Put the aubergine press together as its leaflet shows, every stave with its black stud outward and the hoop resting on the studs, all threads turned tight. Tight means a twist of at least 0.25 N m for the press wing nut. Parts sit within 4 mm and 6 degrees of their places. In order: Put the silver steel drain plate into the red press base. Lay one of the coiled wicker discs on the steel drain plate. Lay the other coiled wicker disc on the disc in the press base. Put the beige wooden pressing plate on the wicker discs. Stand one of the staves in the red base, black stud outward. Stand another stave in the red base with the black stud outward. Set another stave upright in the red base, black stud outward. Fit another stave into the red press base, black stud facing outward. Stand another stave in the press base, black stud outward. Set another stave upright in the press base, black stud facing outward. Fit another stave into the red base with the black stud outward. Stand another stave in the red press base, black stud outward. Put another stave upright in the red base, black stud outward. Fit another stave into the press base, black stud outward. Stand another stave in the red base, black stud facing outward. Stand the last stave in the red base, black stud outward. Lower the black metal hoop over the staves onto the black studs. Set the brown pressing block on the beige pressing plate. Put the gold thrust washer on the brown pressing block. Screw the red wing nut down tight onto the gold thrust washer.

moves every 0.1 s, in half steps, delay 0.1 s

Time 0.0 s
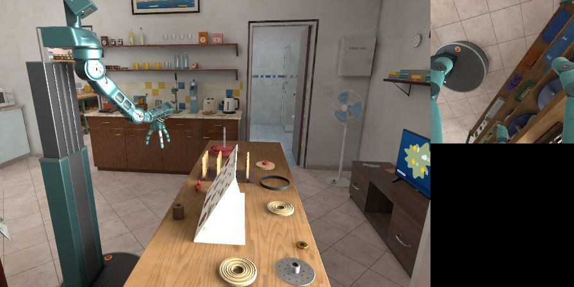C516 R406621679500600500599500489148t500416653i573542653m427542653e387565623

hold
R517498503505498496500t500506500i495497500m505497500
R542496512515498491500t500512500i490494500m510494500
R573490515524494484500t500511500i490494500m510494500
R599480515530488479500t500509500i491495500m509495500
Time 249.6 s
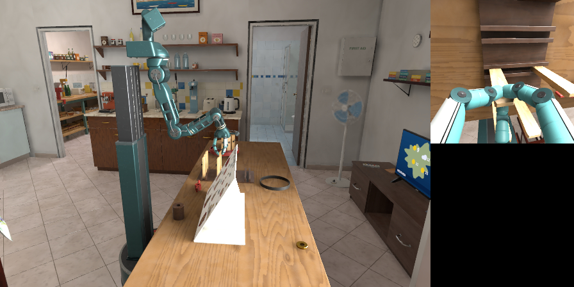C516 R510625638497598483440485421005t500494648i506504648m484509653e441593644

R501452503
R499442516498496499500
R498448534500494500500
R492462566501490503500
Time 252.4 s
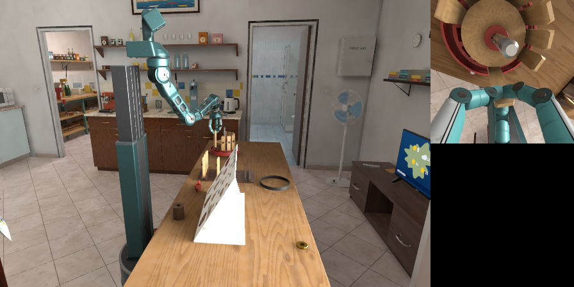C516 R501615731502598478488479403005t500494648i506504648m484509653e455579683

R502516501
R500520500
R498524499
R500526500
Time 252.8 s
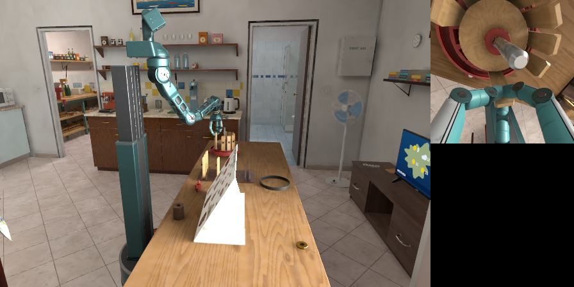C516 R502619731502597477488478403005t500494648i506504648m484509653e455580683

R500524500
R500516500
hold
hold
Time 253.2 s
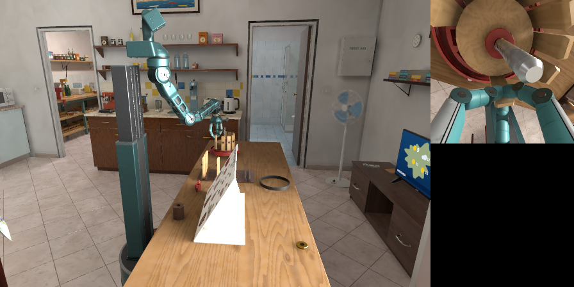C516 R502623731502597477488478403005t500494648i506504648m484509653e454580682

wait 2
R500498500
Rt500514490i479488482m533481474
R502498501t500496500i498499497m513492491
Rt500483504i513508504m497502499
Rt500481504i516509504m495503499
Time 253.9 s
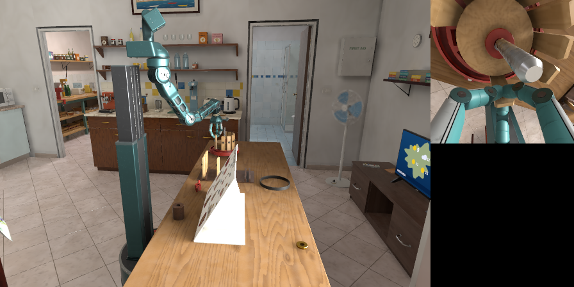C516 R502623731502597477488478403007t500492648i507504648m483510653e454580682

Rt500482504i517510505m495503500
Rt500492501i509505502
Rt500499501i502501501m499501500
R498500499t500503500
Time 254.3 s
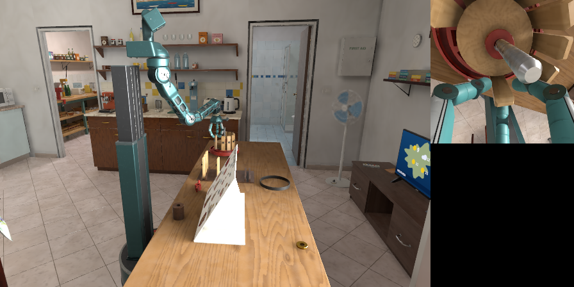C516 R502623731502597477488478403036t500473652i523513653m478512652e454580682

Ri498499500
R498500499
hold
hold
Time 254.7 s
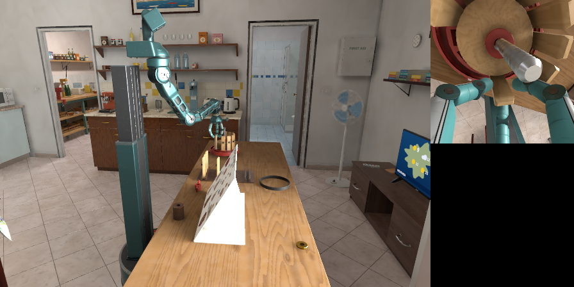C516 R502623731502597477488478403033t500476653i521512653m479512652e454580682

R500476500t500494500i505503500m495503500
R499450497500502500500t500492500i507504500m493504500
R501438484500506500500
R505442463501514503500m497502500
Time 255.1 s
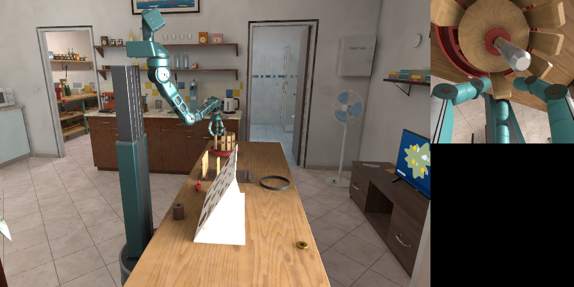C516 R502618731502597478488478403041t500471653i525514653m475514652e455580683

R509458430503526502500
R510474398503536502500
R510490376503544502500
R510500367503548502500
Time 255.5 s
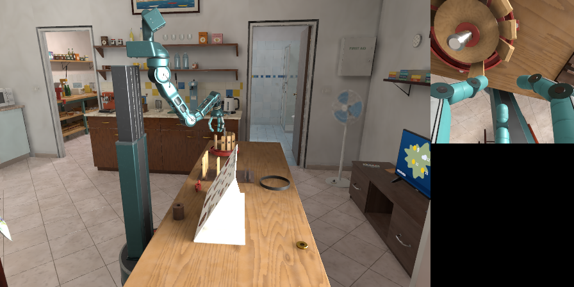C516 R503608717497598480471480406048t500468653i528516653m472516652e456582676

R507508365503548499500
R504510366503548499500
R502510366503550499500
R502510366502550497500
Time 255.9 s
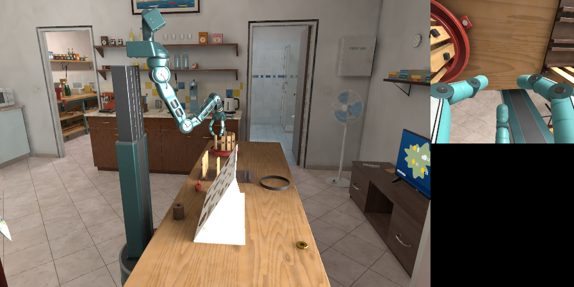C516 R504609685490599487437484424048t500468653i528516653m472516652e449590658

R502512366502550497500
R499512367502550497500
R495512365500550496500
R494512366500550493500
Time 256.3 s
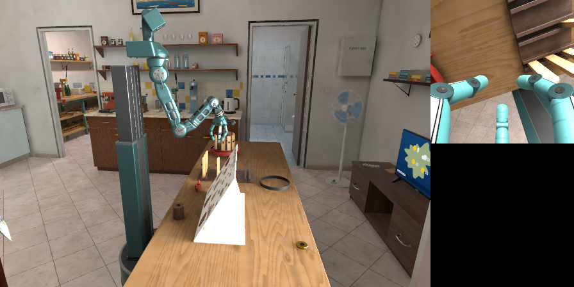C516 R504611657489599494413487452048t500468653i528516653m472516652e442593648

R494514366501552491500
R494516366501552491500
R495518374499548490500
R497520385499544490500
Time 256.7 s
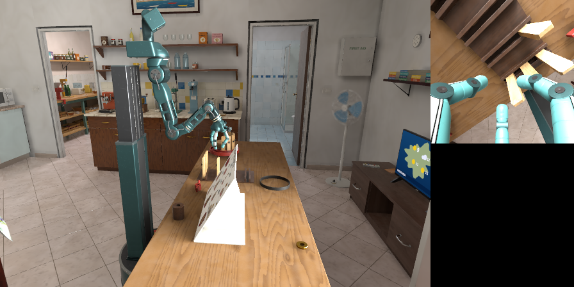C516 R502614629494600500401494488048t500468653i528516653m472516652e436594642

R498518406498536492500
R497516430498528492500
R500510460
R501504487498504499500
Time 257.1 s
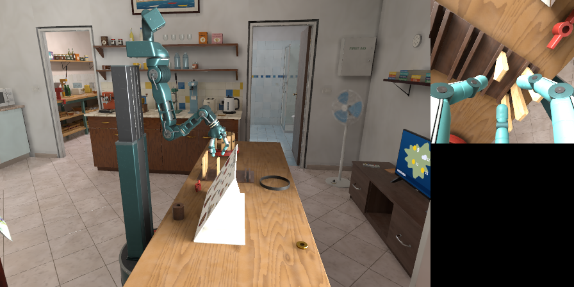C516 R502618611500600501401500512048t500468653i528516653m472516652e434594640

hold
hold
R500500500
hold
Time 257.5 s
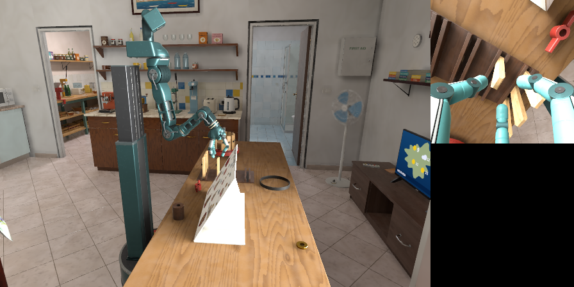C516 R502618611500600500401500512048t500468653i528516653m472516652e434594640

R500508500t500505500i495497500m504498500
R500522500
R500532500t500505500i495497500m504498500
R500534500t500505500i495497500m504498500
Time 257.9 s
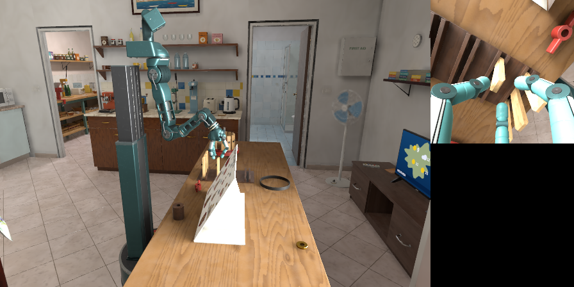C516 R502622611500600500401500512039t500473653i524514653m475514652e433594641

R500526500t500505500i495497500m504498500
R499514502t500505500i495497500m504498500
Rt500505500i495497500m504498500
R500500500t500505500i495497500m504498500
